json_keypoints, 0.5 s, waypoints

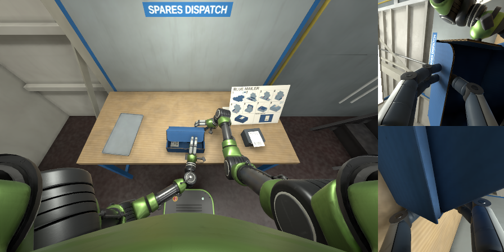R 600 -62 852, 9 84 -53, 5 52 85, 26, tips 0 -22 145, 12 20 146, -12 21 147. L 445 -32 967, 86 -12 49, 48 -6 -87, 0, tips 0 8 145, 12 -7 146, -12 -9 146. Base. Head 0 58. Camera 100 0 1668, 53 0 -85, 0 -100 0
{"right": {"points": [589.3, -163.3, 915.2, 598.9, -73.9, 832.6, 601.4, -50.0, 871.3], "thumb": [0.0, -22.3, 145.3], "index": [11.5, 19.9, 146.1], "middle": [-11.5, 21.0, 146.6]}, "left": {"points": [341.2, -17.1, 908.4, 449.8, -32.4, 958.2, 440.2, -31.1, 975.6], "thumb": [0.0, 8.5, 144.8], "index": [11.5, -6.9, 145.6], "middle": [-11.5, -9.0, 145.8]}, "base": [0.0, 0.0, 0.000], "head": [0.001, 1.011]}

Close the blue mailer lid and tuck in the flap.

{"right": {"points": [588.9, -163.4, 914.3, 598.0, -74.3, 831.0, 600.5, -49.5, 871.2], "thumb": [0.0, -22.2, 145.3], "index": [11.5, 24.4, 147.6], "middle": [-11.5, 21.1, 146.5]}, "left": {"points": [343.7, -17.0, 907.8, 453.8, -32.3, 954.3, 443.3, -30.8, 974.2], "thumb": [0.0, 10.7, 145.1], "index": [11.5, -9.4, 145.8], "middle": [-11.5, -11.5, 145.9]}, "base": [0.0, 0.1, 0.000]}
